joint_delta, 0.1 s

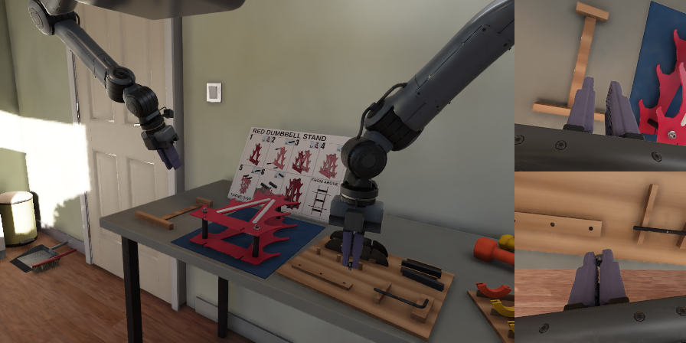R joints 47 64 -115 113 -31 -37 -69, 195 -319 82, 0 0 -100, 19 -98 0, 8. L joints 40 74 -108 128 4 -47 -83, 278 271 174, 42 -11 -90, 3 -99 14, 17. Torso joints 651. Base. Camera -415 -477 400, 82 52 -24, 54 -84 4

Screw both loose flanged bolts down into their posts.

R555493506552410488559492 L487471531513432451759500 T499
